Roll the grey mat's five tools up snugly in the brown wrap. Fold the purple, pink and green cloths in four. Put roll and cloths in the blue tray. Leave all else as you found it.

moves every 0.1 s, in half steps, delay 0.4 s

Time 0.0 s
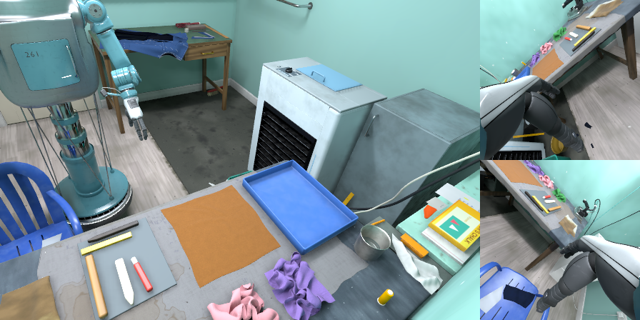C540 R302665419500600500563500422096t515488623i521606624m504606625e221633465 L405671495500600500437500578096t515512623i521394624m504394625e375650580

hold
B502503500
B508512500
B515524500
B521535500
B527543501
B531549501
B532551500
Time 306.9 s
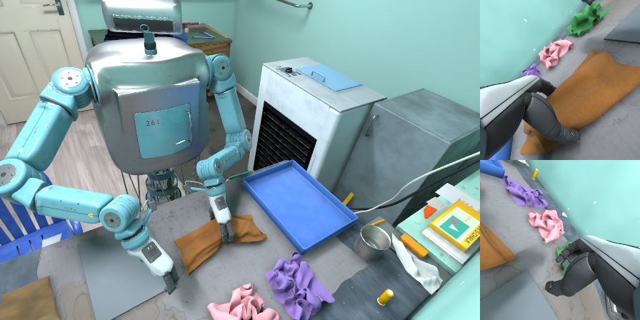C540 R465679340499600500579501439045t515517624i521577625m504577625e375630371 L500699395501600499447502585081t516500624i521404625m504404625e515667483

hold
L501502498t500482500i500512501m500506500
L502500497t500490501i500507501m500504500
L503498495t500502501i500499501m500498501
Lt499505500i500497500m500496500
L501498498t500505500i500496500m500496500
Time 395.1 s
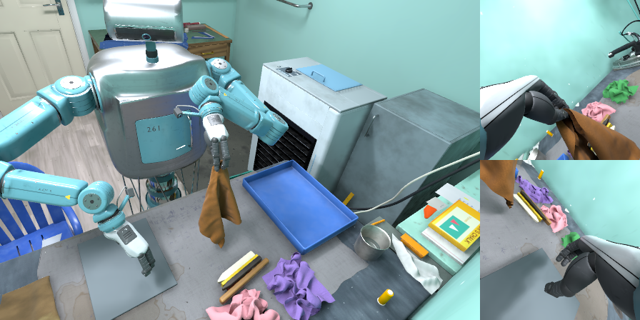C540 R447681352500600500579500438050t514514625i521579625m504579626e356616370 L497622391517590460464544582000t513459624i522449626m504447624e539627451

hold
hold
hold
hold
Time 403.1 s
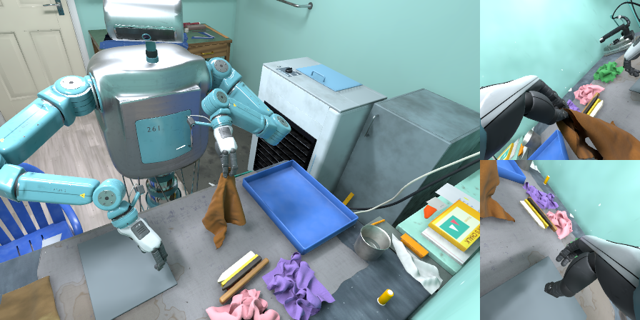C540 R454681357500600500581500441050t515514625i521579625m504579626e362618368 L503640404513594468463534586000t513459624i522449626m504447624e546639467

hold
hold
hold
hold
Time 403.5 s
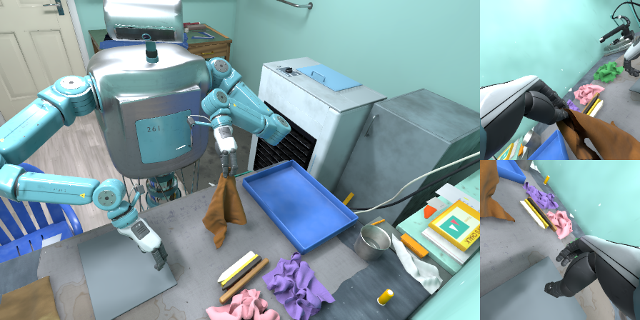C540 R454681357500600500581500441050t515514625i521579625m504579626e362618368 L503640404513594468463534586000t513459624i522449626m504447624e546639467

hold
hold
hold
hold
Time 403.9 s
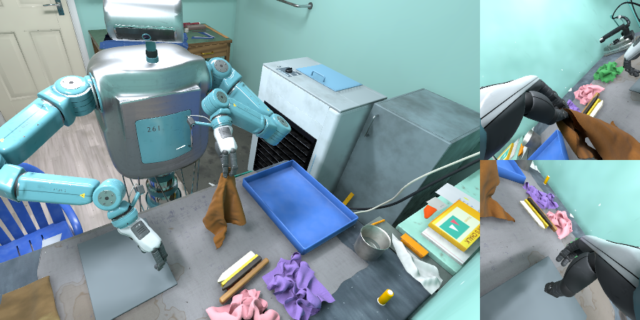C540 R454681357500600500581500441050t515514625i521579625m504579626e362618368 L503640404513594468463534586000t513459624i522449626m504447624e546639467

hold
hold
hold
hold
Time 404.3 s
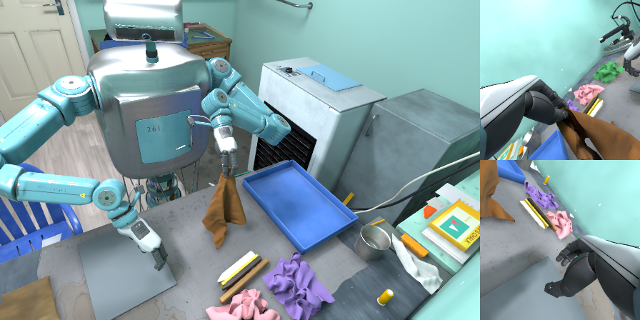C540 R454681357500600500581500441050t515514625i521579625m504579626e362618368 L503640404513594468463534586000t513459624i522449626m504447624e546639467

R514500508500498500500 L513512505505502503500e514496524
R529500518500496500500 L527526509511506504500
R538500526500494500500 L538536514515508506500
R542500528500492500500 L541538516517508507500
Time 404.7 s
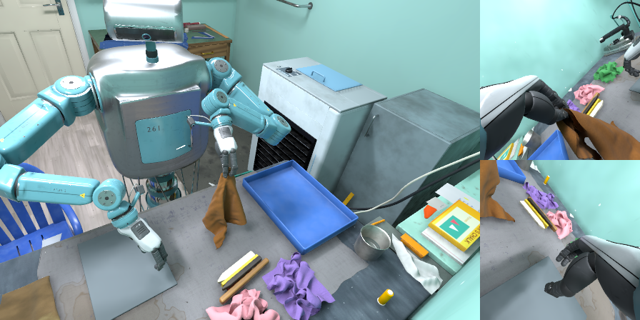C540 R454681357500600500581500441050t515514625i521579625m504579626e362618368 L503640404513594468463534586000t513459624i522449626m504447624e546639467

R544500527500492500500 L542538519518508505500
R544502527500492500500e543504492 L543538522518508505500
R543502529500492500500e543502492 L544538525518508505500
R545502530501492498500e544504495 L543536526515508506500
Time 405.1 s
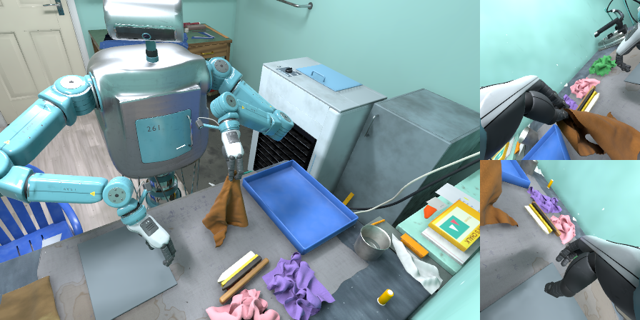C540 R460681361500600500583500444050t515514625i521579625m504579626e367619367 L509646407509597476465526590000t513459624i522449626m504447624e550639475

R545504530501494498500 L542534528515508506500
R544504527500494500500 L542530531514508503500
R544506527500492500500 L540530532514508503500
R543508526498492499500 L539530533512508502500
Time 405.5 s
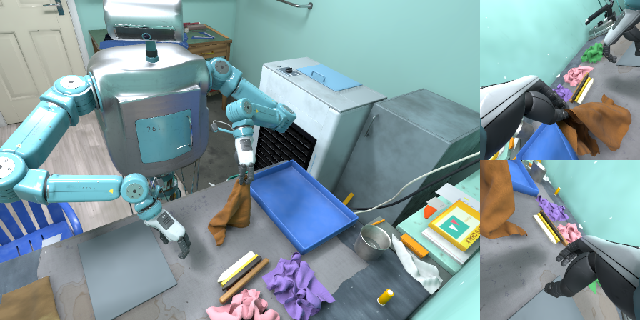C540 R469682367500600500586500449050t515514625i521579625m504579626e376620365 L518654412504599488470512595000t513459624i522449626m504446624e554638488

R539508524498494499500 L535526531510508503500
R530506519500496500500 L528520527508506502500
R518504513 L514510515
L504504505
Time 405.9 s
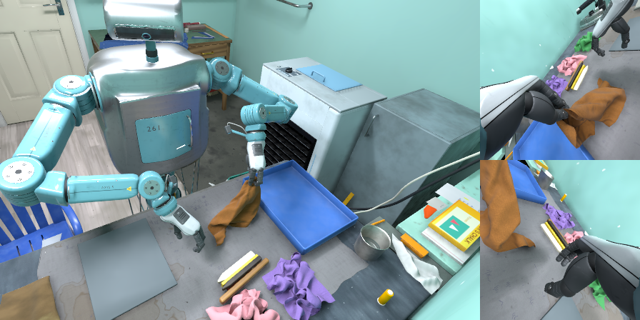C540 R478683372500600500588500453050t515514625i521579625m504579626e386622365 L525660418501600497475503597000t513458624i522449626m504446624e557635501

hold
hold
L500500500502500501500
hold
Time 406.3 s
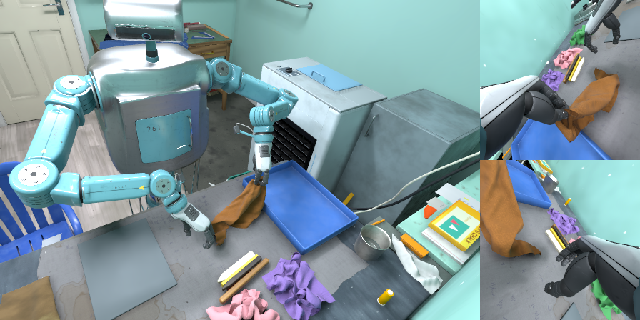C540 R484684376500600500590500456050t515514625i521579625m504579626e392624366 L531664423499600503479497598000t513458624i522449626m504446624e558632510

hold
hold
R510504506500492500500
R521508512500482500500
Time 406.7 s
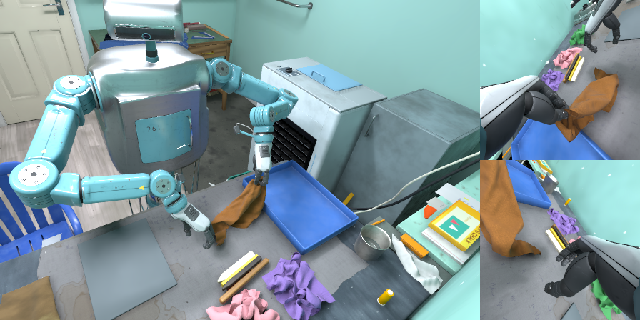C540 R484684376500600500590500456050t515514625i521579625m504579626e392624366 L531664423499600503479496598000t513458624i522449626m504446624e558632510

R533512519500474500500e529494502
R542514524500468500500e537494503
R545516526498466499500e543496506
R546518528500464500500
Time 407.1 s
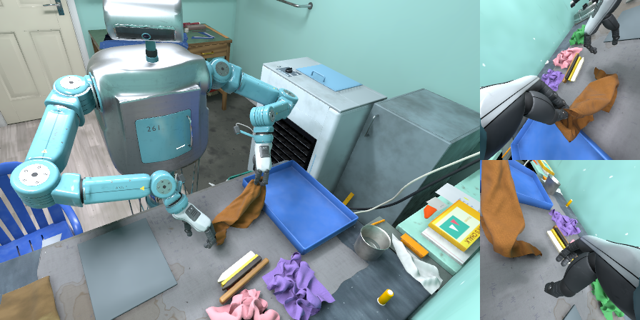C540 R486685377500600500591500460050t515514625i521579625m504579626e393625366 L531664423499600504479496598000t513458624i522449626m504446624e558632509

R544518527500464500500
R541516525501466498500
R535512520501474498500
R526510515500480500500
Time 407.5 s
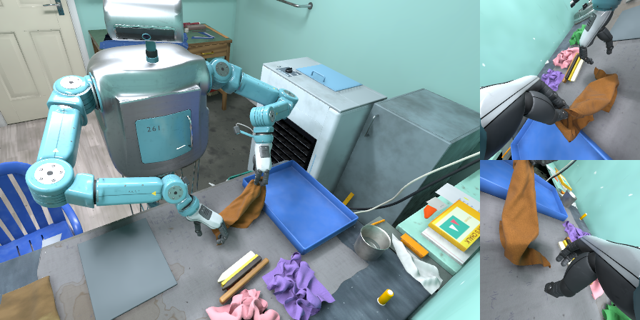C540 R494688381500600500598500482050t515514625i521579625m504579626e400624367 L531664423499600504479496598000t513458624i522449626m504446624e558632509

R514506508
hold
hold
R495500502499494497500t501505500i500497500m500497500
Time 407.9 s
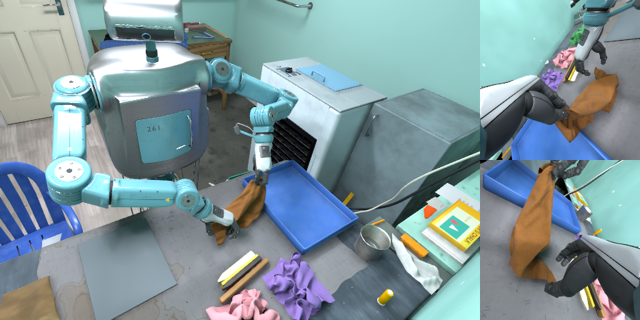C540 R502691386500600500600500504050t515514625i521579625m504579626e409624369 L531664423499600504479496598000t513458624i522449626m504446624e558632509

R491502504497486496500t501507500i500495500m500495500
R486508508497480496500m500495500
R485514510499480497500t500505500i500495500m500495500
R487520507498484499500t500503499i500499500m500499499
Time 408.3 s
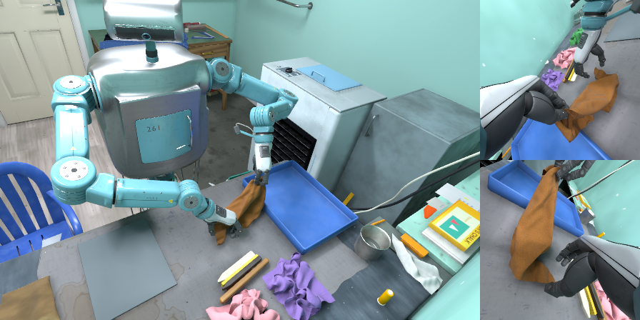C540 R503692387500600500600500507050t515514625i521579625m504579626e411624370 L531664423499600504479496598000t513458624i522449626m504446624e558632509

R493522505498490499500t500509498i500495499m500497499
R496520503498494499500t500501500i500499500m500499500
R499516502t500506499i500495500m500497500
R500512500t500496501i500501501m500500501
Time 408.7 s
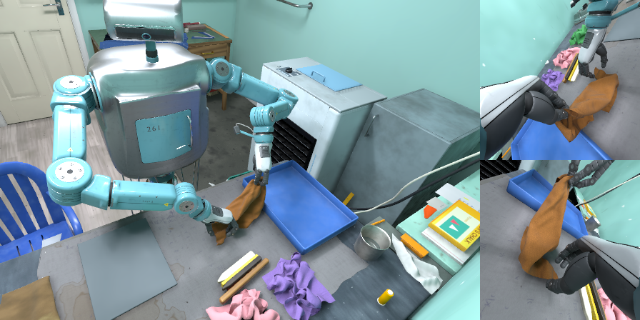C540 R501694389503600499598497521036t515521625i521573625m504573625e409624369 L531664423499600504479496598000t513458624i522449626m504446624e558632509

R500512500
R500512500
R500512500e504500500
hold
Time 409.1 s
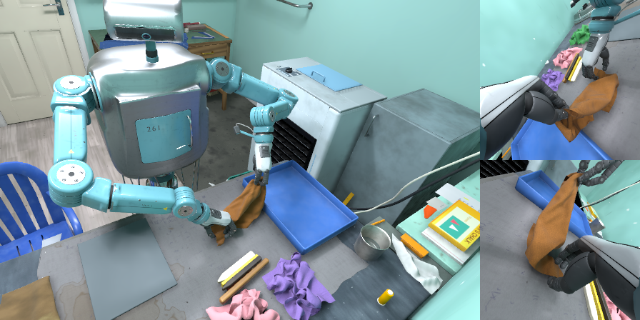C540 R500697389503600498597497524030t515526624i521570625m504571625e409626370 L531664423499600504479496598000t513458624i522449626m504446624e558632509

hold
R500502500
Rt499500500
hold
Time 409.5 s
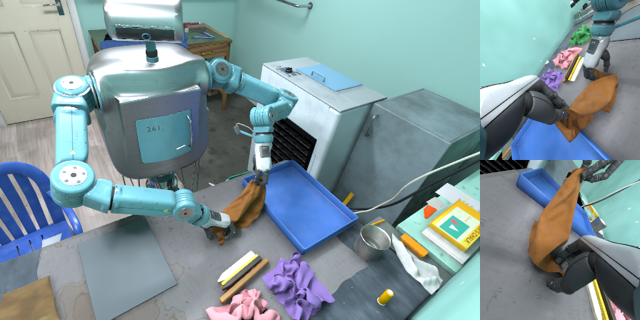C540 R500700389503600498597497524034t516522624i521571626m504572626e409627370 L531664423499600504479496598000t513458624i522449626m504446624e558632509

hold
Rt499503500i500497500m500496500
Rt500506499i500495499m500497499
R498502499t501516496i499489497m500494498
Rt502523493i499485496m500492497
Rt501514496i500491498m500495499
Rt500505500
Rt501506499i500494499m500496500
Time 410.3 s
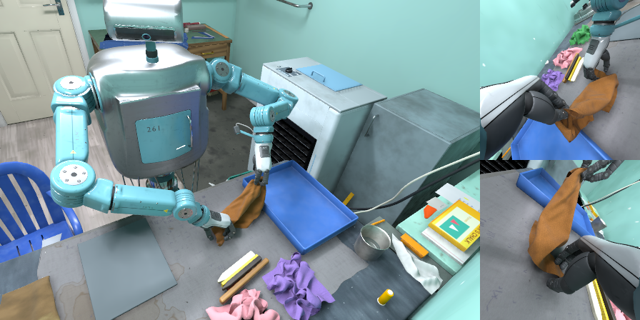C540 R500700389503600498597497524030t515524624i521569625m504569626e410627370 L531664423499600504479496598000t513458624i522449626m504446624e559632509

Rt501509497i499492498m500495499
R498500499t501512495i499490497m500493498
Rt501513495i499489496
R498500499t502514495m500496499
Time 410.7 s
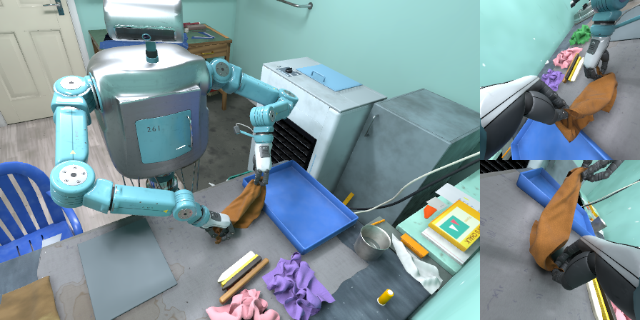C540 R500700389503600498597497524003t516542620i521558623m504563624e409627370 L531664423499600504479496598000t513458624i522449626m504446624e559632509

R498500499t502515494i500487495m501496499
R497500501
R497500501t502515493i500486495m500496499
R498500499
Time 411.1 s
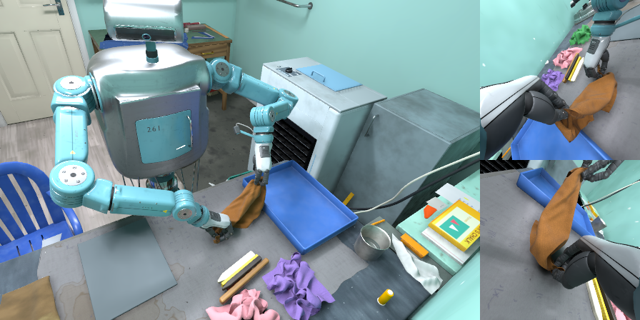C540 R500700389503600498597497524000t516543621i520557623m504556622e409627370 L531664423499600504479496598000t513458624i522449626m504446624e559632509

Ri499486495m500496499
Rt501517493i499485494m500496499
hold
Rm500496498
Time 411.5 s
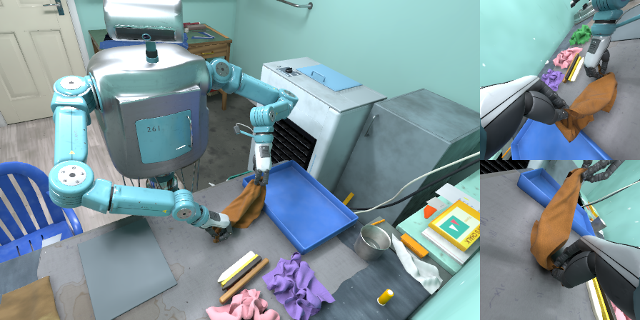C540 R499700389503600498597497524000t516543621i521557624m505555623e409627370 L531664423499600504479496598000t513458624i522449626m504446624e559632509

Rt501518492i498484494m501495498
hold
hold
Rt502519492m500495498
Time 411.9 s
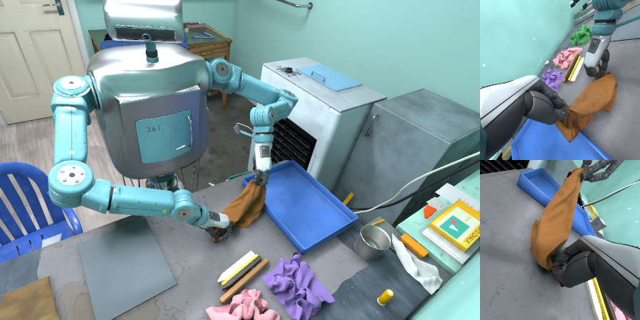C540 R499700389503600498597497524000t517543622i522557625m504554623e409627370 L531664423499600504479496598000t513458624i522449626m504446624e559632509

Ri499484493
hold
R500498500t502520491i499483493
R498492499
R498486499m500495498
R498482499
R497482498m500494498
R497482498
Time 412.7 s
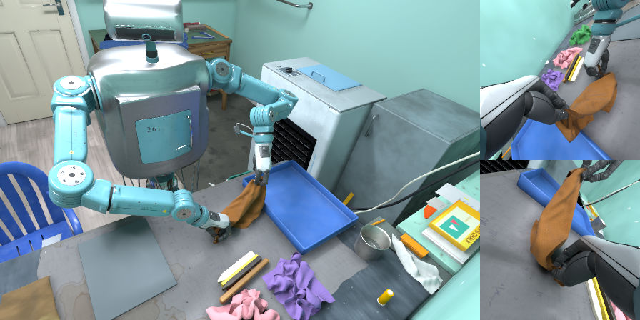C540 R499700389503600498597497524000t517543622i522556625m504553624e409627370 L531664423499600504479496598000t513458624i522449626m504446624e559632509

R493478496502502501500
R488468493502506501500i496483493
R483462490502512501500
R479462488501520503500t501521491
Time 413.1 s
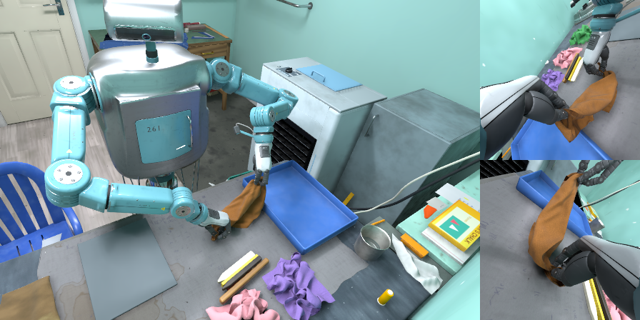C540 R499697388503600498597497524000t517543623i524556625m504553624e407625369 L531664423499600504479496598000t513458624i522449626m504446624e559632509

R477470487503524504500
R481478489503522504500i499482492
R486488492503516502500t502521490m501494497
R493494496502508501500
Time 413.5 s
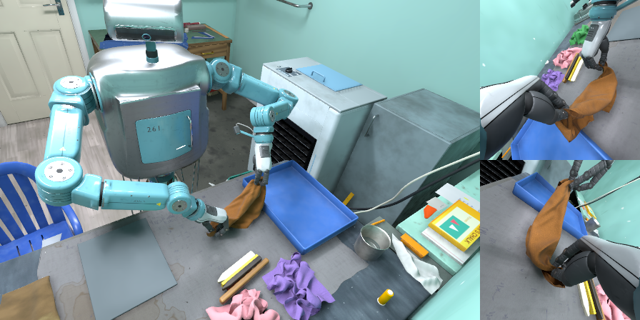C540 R496690387503600499598497520000t516542623i522556625m504552624e404622367 L531664423499600504479496598000t513458624i522449626m504446624e559632509

Ri493485494
Ri492488494
hold
Ri495485493
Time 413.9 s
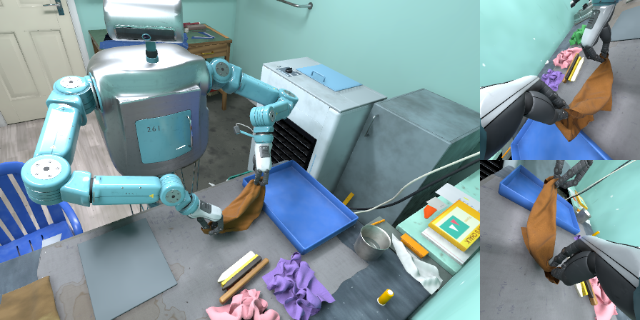C540 R492685385501600500600499505000t516545622i527553625m504551623e399620366 L531664423499600504479496598000t513458624i522449626m504446624e559632509

hold
hold
R498492499500508500500 L502498497498500499500
R496482495500518500500 L505494491497500498500
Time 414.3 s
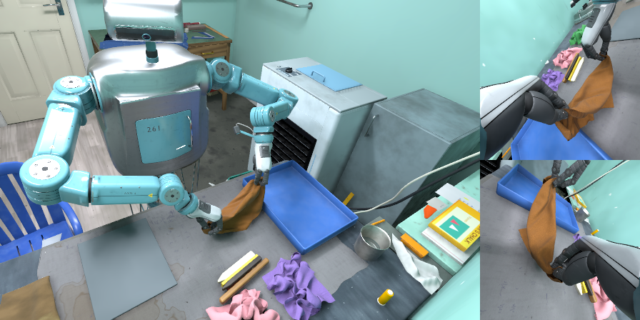C540 R492685385501600500600499504000t514546622i522553625m504552624e399620365 L531664423499600504479496598000t513458624i522449626m504446624e559632509

R493470492499526497500e489488496 L506490485497498498500
R491462488499532497500 L506488481494498499500
R489456482500536496500 L508484477494498499500
R489452482498536495500 L508482477492498498500
R487448481498536495500 L508478474492498498500
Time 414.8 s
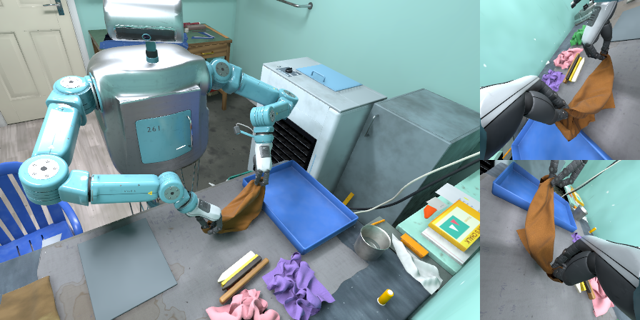C540 R492684385500600500600500500000t514546622i522553625m504552624e399620365 L531664423499600503479497598000t513458624i522449626m504446624e559632509

R486446480498536495500 L508478474492496498500
R487446479498538495500 L509476473492496498500
R486444476496536495500 L509474473492496498500
R484442475494536494500e497472496 L507470472492496498500
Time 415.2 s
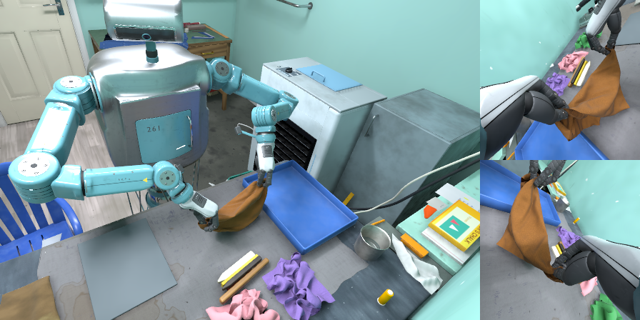C540 R489674381504600499596496473000t514546622i522553625m504552624e395617364 L533661418501600498478502597000t513458624i522449626m504446624e558632506

R482440474495534493500e497470498 L505468471490496497500
R481442473495532493500e497472498 L505466471490496497500
R481444473494530494500 L505466471492496498500
R485454478495526497500 L505472475492496498500
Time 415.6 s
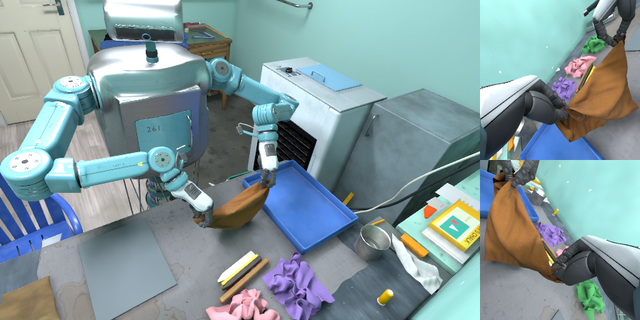C540 R487663377507600496585492449000t514546622i522553625m504552624e394614364 L535655412502600492475508597000t513458624i522449626m504446624e558633502

R489464482495520497500 L504478481
R493480492 L500488491497498498500
R497492496
R500500500500500500500 L500500500
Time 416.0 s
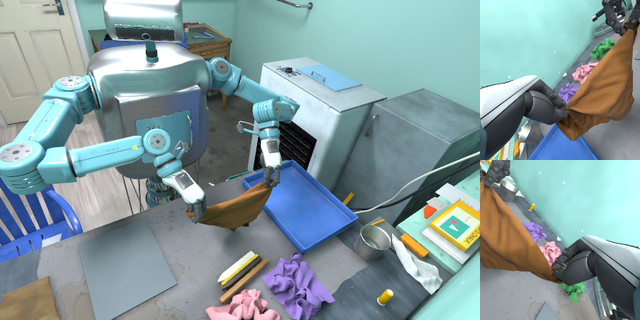C540 R483650371511599490570485430000t514546622i522553625m504552624e392608363 L536648406504599486473514595000t513458624i522449626m504446624e558632496

hold
hold
R500500500
hold
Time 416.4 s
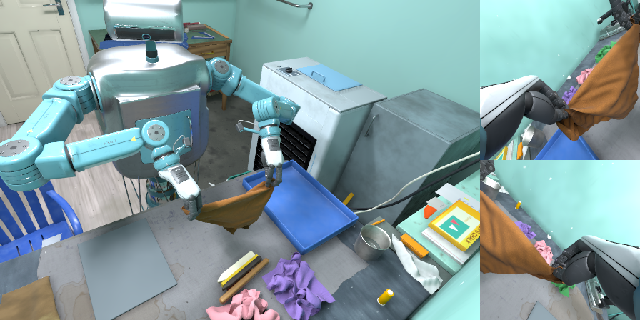C540 R481645368511598487563482425000t514546622i522553625m504552624e393606363 L536645403506598483471518594000t513458624i522449626m504446624e558632493

hold
hold
hold
hold
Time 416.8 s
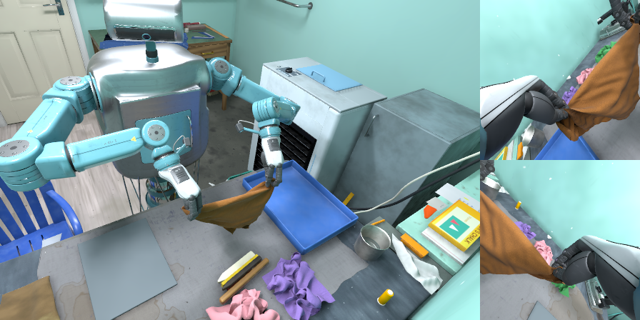C540 R481645368512598487563482425000t514546622i522553625m504552624e393606363 L536645403506598483471518594000t513458624i522449626m504446624e558632493

hold
hold
hold
hold
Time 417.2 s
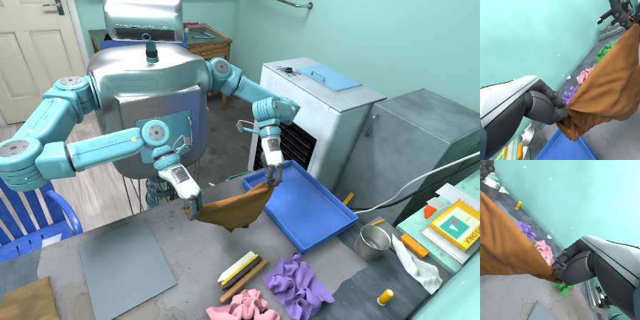C540 R481645368512598487563482425000t514546622i522553625m504552624e393606363 L536645403506598483471518594000t513458624i522449626m504446624e558632493

hold
hold
hold
hold
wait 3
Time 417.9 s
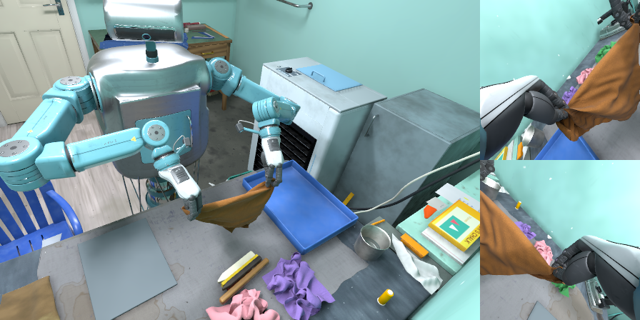C540 R481645368512598487563482425000t514546622i522553625m504552624e393606363 L536645403506598483471518594000t513458624i522449626m504446624e558632493

hold
R501520503503500502500 L497520501503500502500
R501542507506500506500 L494542503508500502500
R500554512509500508500 L492554507511500504500
R498554515509500508500e508520502 L490554510511500504500e496510507
R492556518511500509500e505518503 L487556515513500505500
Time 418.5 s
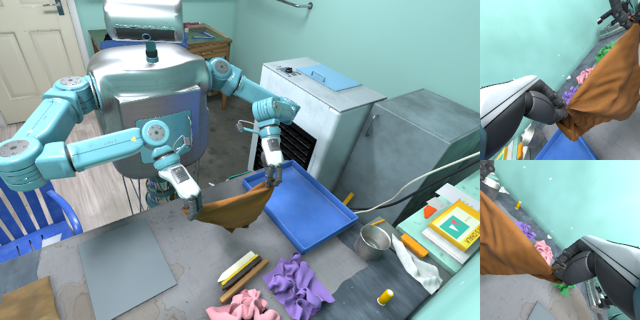C540 R481645368512598487563482425000t514546622i522553625m504552624e393606363 L536645403506598483471518594000t513458624i522449626m504446624e558632493

R487556523512500511500 L486556522516498504500
R483556530514500512500 L482554529518498505500
R479552534514500512500 L479552534518496505500
R475550541515500511500 L476550539518494505500
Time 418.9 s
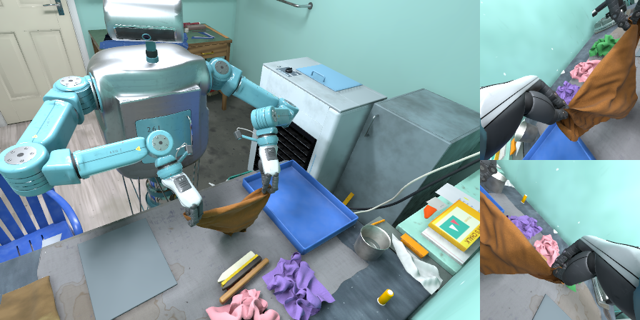C540 R481655371507599493564490424000t514546622i522553625m504552624e394611363 L535655404503599490471510595000t513458624i522449626m504446624e557635494

R474548543513500510500 L472548542517494507500
R475548541512502511500 L472548542515496506500
R475550541512502511500e504520505 L475550541515496506500
R475550541512500511500 L476550539516496504500
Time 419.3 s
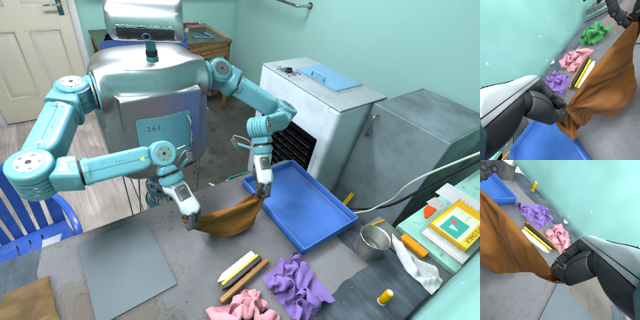C540 R478666376500600501565501424000t514546622i522553625m504552624e395616364 L531666410500600501470499595000t513458624i522449626m504446624e556638496

R475550541511500509500 L474550538514496503500
R475550541509502508500 L471550539511496504500
R476548539509504508500 L473550540510498506500
R478544536508504507500 L478544536509498505500
